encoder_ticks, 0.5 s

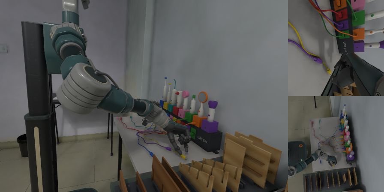R joints 21 61 -51 102 2 -56 33, 518 -374 33, 16 -60 -79, 96 26 -1, 13, tips 16 28 124, 15 67 125, 6 43 74, -10 40 66, -21 39 60. Torso joints 769. Base. Camera 153 -820 355, 35 92 -17, 94 -34 6
2282,2744,1468,3213,2067,1415,2423,13,16,28,124,15,67,125,6,43,74,-10,40,66,-21,39,60,769,0,0,2048

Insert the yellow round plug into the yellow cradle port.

2277,2720,1466,3192,2040,1408,2436,12,16,28,124,15,67,125,6,44,74,-10,40,66,-22,39,59,769,0,0,2048
